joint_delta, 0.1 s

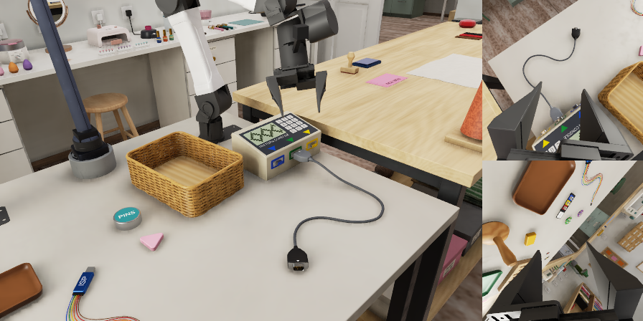R joints -32 -42 144 35 57 14, 291 -324 126, 78 16 -61, 28 78 56, 75. L joints -25 -18 123 51 59 116, 374 309 173, 53 -33 -78, -68 -72 -15, 66. Camera 844 -187 448, -70 52 -49, 61 79 -4

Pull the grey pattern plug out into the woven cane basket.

L491522486520491444486
